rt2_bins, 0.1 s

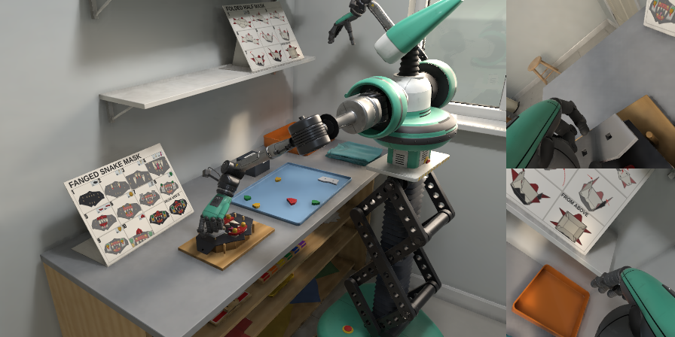R 508 -334 570, 0 0 -100, 99 10 0, 96, tips 15 -12 123, 21 106 124, 4 106 125, -13 107 122, -28 104 102. L 311 661 71, -1 1 -100, 18 -98 -1, 21, tips 17 -22 107, 18 -71 108, 7 -45 62, -10 -43 56, -22 -42 51. Base. Camera -637 1414 827, 65 -65 -40, -71 -70 -2

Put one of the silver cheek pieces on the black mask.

0 128 128 128 128 128 128 0 128 128 128 128 128 128 128 128 128 128 128 128 128 128 128 129 127 127 124 127 126 241 128 128 128 128 128 128 128 128 128 128 128 128 128 128 128 128 128 128
